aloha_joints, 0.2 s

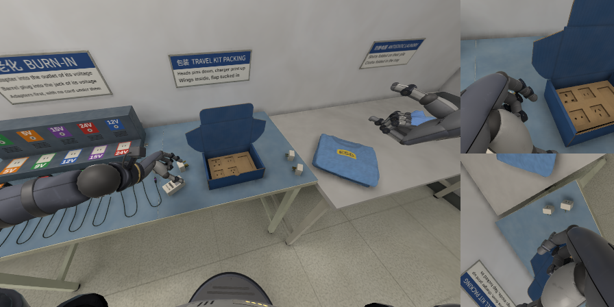R joints 42 118 -30 129 -68 32 -15, 472 -355 406, 85 52 3, 17 -21 -96, 52, tips 15 1 125, 15 93 126, 6 44 74, -10 40 66, -21 39 60. L joints 64 80 -79 139 -145 43 -70, 455 185 169, 19 -64 -75, -96 -28 0, 51, tips 15 -2 124, 15 -91 126, 6 -44 74, -10 -40 66, -21 -39 60. Torso joints 725. Head 1 46. Camera 131 2 587, 70 2 -72, 3 -100 0
[1.115, 1.392, -1.383, 2.423, -2.537, 0.758, -1.214, 0.53, 0.015, -0.002, 0.124, 0.015, -0.091, 0.126, 0.006, -0.044, 0.074, -0.010, -0.040, 0.066, -0.021, -0.039, 0.060, 0.726, 2.059, -0.517, 2.251, -1.182, 0.561, -0.262, 0.54, 0.015, 0.001, 0.125, 0.015, 0.093, 0.126, 0.006, 0.044, 0.074, -0.010, 0.040, 0.066, -0.021, 0.039, 0.060, 0.725, 0.025, 0.801]

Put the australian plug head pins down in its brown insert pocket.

[1.114, 1.392, -1.383, 2.422, -2.537, 0.757, -1.215, 0.52, 0.014, -0.002, 0.125, 0.015, -0.092, 0.126, 0.006, -0.044, 0.075, -0.010, -0.040, 0.066, -0.021, -0.039, 0.060, 0.634, 1.971, -0.462, 2.216, -0.968, 0.425, -0.110, 0.54, 0.015, 0.001, 0.125, 0.015, 0.093, 0.126, 0.006, 0.044, 0.075, -0.010, 0.040, 0.066, -0.020, 0.039, 0.060, 0.725, 0.025, 0.801]
